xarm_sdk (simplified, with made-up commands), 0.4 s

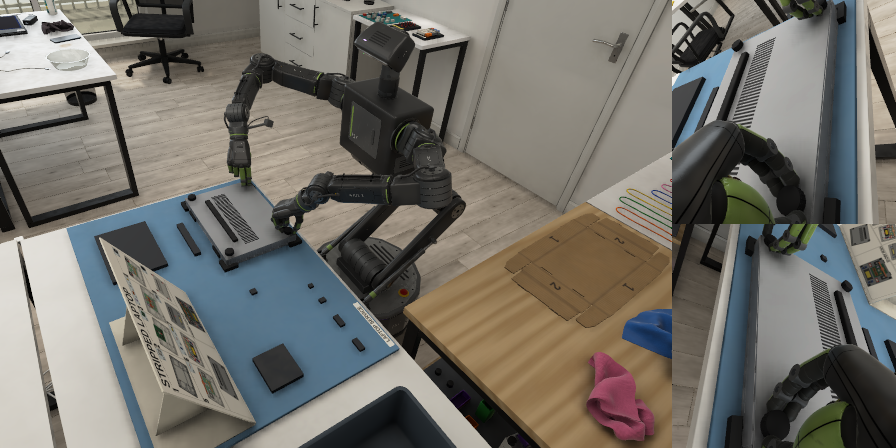R 472 -146 57, 0 -1 -100, 40 91 0, 18, tips 15 30 124, 25 62 126, 6 63 125, -10 41 57, -21 41 52. L 469 149 56, -1 0 -100, -55 84 0, 18, tips 16 -30 124, 24 -64 125, 6 -64 125, -10 -41 58, -21 -41 53. Base. Camera 983 1070 954, -46 -62 -64, -83 55 7
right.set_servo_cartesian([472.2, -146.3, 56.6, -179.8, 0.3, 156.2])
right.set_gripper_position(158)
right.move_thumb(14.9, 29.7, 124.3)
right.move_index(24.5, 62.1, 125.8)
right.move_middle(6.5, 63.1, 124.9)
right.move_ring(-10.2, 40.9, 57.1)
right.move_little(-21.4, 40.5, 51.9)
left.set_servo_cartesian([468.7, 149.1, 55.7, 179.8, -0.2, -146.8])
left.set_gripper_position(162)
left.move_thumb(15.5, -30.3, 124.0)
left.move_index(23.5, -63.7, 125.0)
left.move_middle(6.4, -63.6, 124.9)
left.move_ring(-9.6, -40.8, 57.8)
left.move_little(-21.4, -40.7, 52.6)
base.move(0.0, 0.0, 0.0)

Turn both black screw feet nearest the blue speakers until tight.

right.set_servo_cartesian([472.2, -146.4, 56.6, -179.8, 0.0, 125.4])
right.set_gripper_position(25)
right.move_thumb(16.9, 41.7, 120.3)
right.move_index(23.0, 55.2, 123.8)
right.move_middle(6.1, 57.2, 122.9)
right.move_ring(-10.3, 41.5, 56.4)
right.move_little(-21.3, 41.5, 50.9)
left.set_servo_cartesian([468.8, 149.1, 55.6, 180.0, -0.2, -177.6])
left.set_gripper_position(30)
left.move_thumb(14.4, -41.0, 121.0)
left.move_index(22.6, -58.4, 124.1)
left.move_middle(6.3, -58.2, 123.0)
left.move_ring(-10.5, -42.4, 55.7)
left.move_little(-21.3, -41.1, 51.8)
base.move(0.0, -0.1, 0.0)
